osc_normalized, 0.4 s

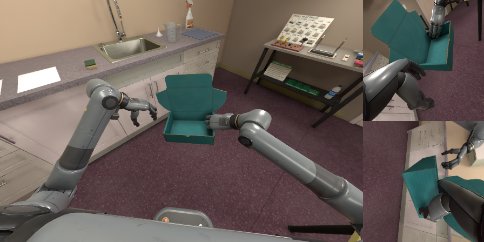R 534 -116 833, 64 2 -77, -3 100 1, 4, tips 16 39 122, 25 58 124, 6 60 124, -14 61 121. L 489 213 882, 1 0 -100, -63 77 -1, 64, tips 17 -7 123, 27 -87 125, 6 -87 125, -16 -87 121. Base. Head 6 49. Camera 128 8 1309, 66 6 -75, 10 -100 0

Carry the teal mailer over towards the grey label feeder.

[0.000, 0.000, 0.000, 0.000, 0.000, 0.000, 0.99, 0.000, 0.000, 0.000, 0.000, 0.000, 0.000, 0.000, 0.000, 0.000, 0.000, 0.000, 0.000, 0.002, -0.003, -0.002, 0.000, 0.000, 0.000, -0.34, 0.000, 0.000, 0.000, 0.000, 0.000, 0.000, 0.000, 0.000, 0.000, 0.000, 0.000, 0.000, 0.819, -0.074, -0.299, 0.000, 0.000]
